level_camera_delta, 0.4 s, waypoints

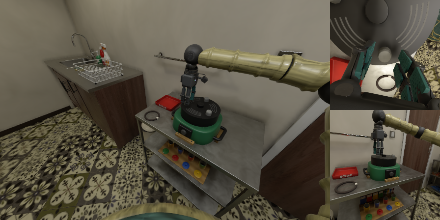R 132 331 554, 1 100 0, -61 0 -79, 49. Camera 530, 0 60 80, 100 0 0

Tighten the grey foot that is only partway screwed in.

R498522502500501500462
